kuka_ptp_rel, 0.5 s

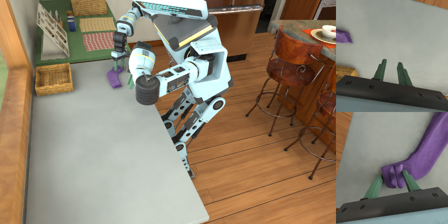R joints 116 79 -114 130 -109 63 -76, 367 -337 818, 11 10 -99, 76 64 15, 57. L joints 115 28 -86 135 73 -98 104, 378 78 959, 34 -1 -94, 2 100 0, 30. Torso joints 410. Base. Camera 596 1180 1741, -28 -70 -65, -94 33 5

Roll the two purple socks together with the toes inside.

R: PTP_REL {A1 0.01, A2 -0.97, A3 0.23, A4 -0.45, A5 -0.15, A6 -0.09, A7 0.71}
R: GRIP(44.7)
L: PTP_REL {A1 -0.01, A2 0.07, A3 0.01, A4 0.01, A5 -0.01, A6 0.03, A7 -0.05}
